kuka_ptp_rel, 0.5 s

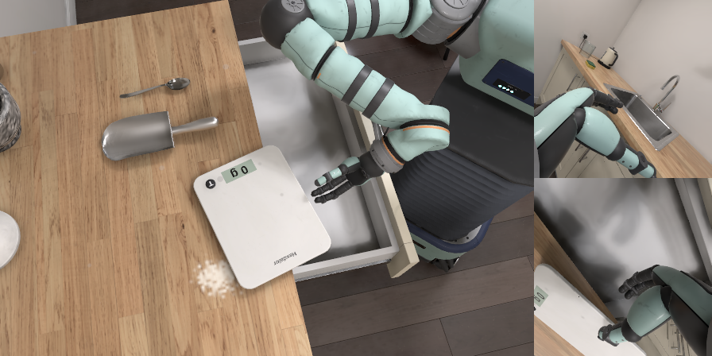R joints 107 71 -79 137 105 -136 -11, 530 -248 920, 85 -53 -5, -5 2 -100, 54, tips 13 6 104, 18 73 105, 4 72 105. L joints 64 49 -2 121 66 -78 132, 620 149 1086, 43 -89 -15, -90 -44 1, 81, tips 13 10 103, 18 -89 104, 3 -89 105. Torso joints 103. Camera 837 -162 1694, -33 -21 -92, -54 84 0

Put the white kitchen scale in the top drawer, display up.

R: PTP_REL {A1 -7.53, A2 3.28, A3 6.74, A4 -6.37, A5 -10.97, A6 9.75, A7 -16.92}
R: GRIP(37.4)
R: SET_thumb({thumb_x 0.1, thumb_y 5.4, thumb_z 0.0})
R: SET_index({index_x 0.0, index_y -6.6, index_z 0.0})
R: SET_middle({middle_x 0.0, middle_y -6.8, middle_z 0.1})
L: PTP_REL {A1 -0.04, A2 0.03, A3 0.05, A4 0.03, A5 0.03, A6 0.01, A7 0.00}
